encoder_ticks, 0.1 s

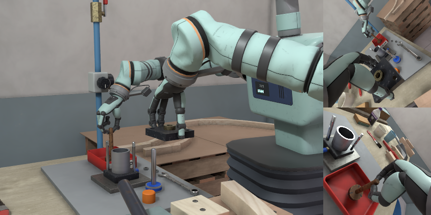R joints 66 66 -57 112 80 -70 57, 536 -177 108, 0 0 -100, 90 44 0, 2, tips 14 26 91, 16 45 93, 5 38 53. L joints 61 71 -35 108 129 -86 -2, 477 202 195, 0 0 -100, -28 96 0, 67, tips 13 1 106, 20 -79 106, 5 -79 106. Torso joints 222. Base. Camera 705 865 346, -30 -94 -15, -95 31 0
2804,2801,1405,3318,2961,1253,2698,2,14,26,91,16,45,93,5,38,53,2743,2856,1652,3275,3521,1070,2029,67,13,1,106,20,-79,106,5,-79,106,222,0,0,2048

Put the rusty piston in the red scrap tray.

2805,2801,1405,3318,2962,1253,2698,0,16,40,84,19,32,84,5,38,53,2744,2856,1652,3275,3522,1069,2029,52,12,-8,107,20,-74,106,5,-74,106,222,0,0,2048
